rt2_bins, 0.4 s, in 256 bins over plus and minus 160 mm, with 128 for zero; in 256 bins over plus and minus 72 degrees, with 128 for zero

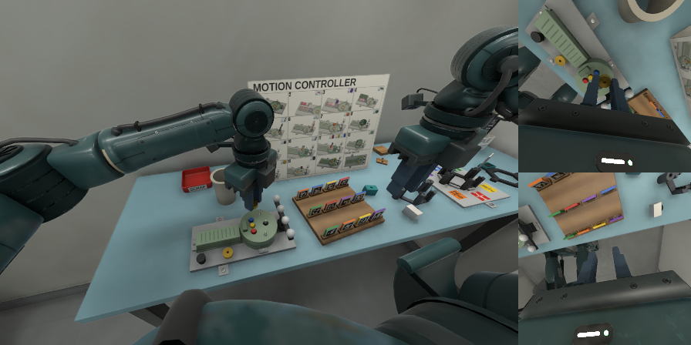R 251 -369 174, -1 0 -100, -10 -99 1, 28. L 372 -103 98, 0 0 -100, 57 -82 0, 20. Base. Head -19 40. Camera 110 -28 415, 72 -25 -64, -32 -95 0

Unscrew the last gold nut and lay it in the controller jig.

0 128 128 128 128 128 128 189 139 176 107 128 128 68 254 128 128 128 128 128
